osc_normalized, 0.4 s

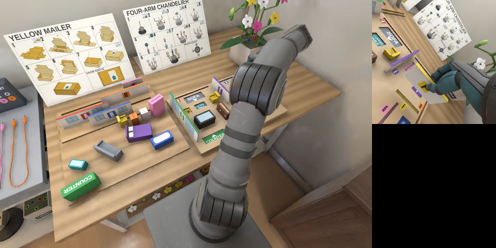R 405 -399 156, 1 -10 -99, 100 6 1, 4, tips 13 32 105, 18 49 105, 3 48 106. Base. Camera 4 123 613, 53 -28 -80, -48 -88 0

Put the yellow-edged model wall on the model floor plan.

[-0.063, -0.142, -0.307, -0.005, 0.007, 0.001, 0.99, 0.000, 0.000, 0.000, 0.000, 0.000, 0.000, 0.000, 0.000, 0.000, 0.000, 0.000, 0.000]
